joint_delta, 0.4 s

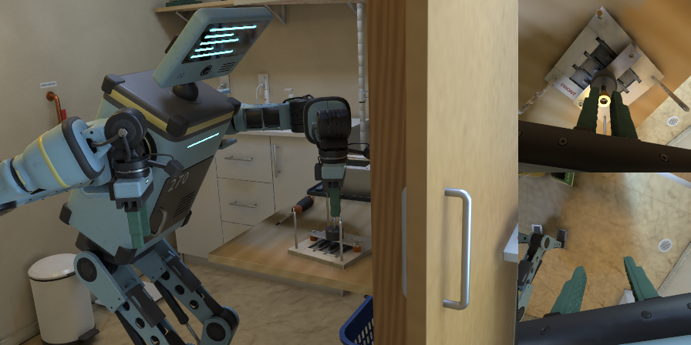R joints 126 104 -71 129 105 -109 5, 290 -473 172, 0 0 -100, 39 -92 0, 50. L joints 124 -4 -86 61 -89 95 -103, 555 -69 104, 0 0 -100, 19 -98 0, 16. Torso joints 355. Base. Camera 913 -1279 542, -40 88 -26, 92 40 -7

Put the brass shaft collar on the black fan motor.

L495501497502496495501485 B500500500
